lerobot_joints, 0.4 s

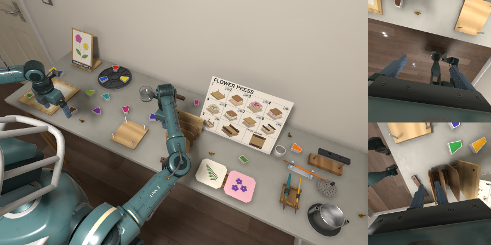R joints 85 15 -65 58 73 -107 -50, 589 -124 192, 0 0 -100, 100 -1 0, 26. L joints -22 127 38 114 125 -85 42, 372 284 289, 0 0 -100, 0 -100 0, 110. Torso joints 410. Base. Camera 9 -456 1046, 57 24 -78, 44 -90 4
{"right_j1.pos": 85.0, "right_j2.pos": 15.1, "right_j3.pos": -65.0, "right_j4.pos": 58.3, "right_j5.pos": 72.7, "right_j6.pos": -107.1, "right_j7.pos": -50.2, "right_grip.pos": 24, "left_j1.pos": -21.7, "left_j2.pos": 126.5, "left_j3.pos": 37.5, "left_j4.pos": 114.3, "left_j5.pos": 124.9, "left_j6.pos": -85.4, "left_j7.pos": 41.6, "left_grip.pos": 100, "t1.pos": 410.1, "forward.pos": 0.0, "left.pos": 0.0, "turn_left.pos": 0.0}

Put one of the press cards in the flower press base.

{"right_j1.pos": 84.7, "right_j2.pos": 17.9, "right_j3.pos": -64.6, "right_j4.pos": 59.7, "right_j5.pos": 72.8, "right_j6.pos": -107.4, "right_j7.pos": -51.7, "right_grip.pos": 24, "left_j1.pos": -21.6, "left_j2.pos": 126.7, "left_j3.pos": 37.6, "left_j4.pos": 114.3, "left_j5.pos": 125.0, "left_j6.pos": -85.4, "left_j7.pos": 41.8, "left_grip.pos": 100, "t1.pos": 410.1, "forward.pos": -0.3, "left.pos": 0.9, "turn_left.pos": 0.0}
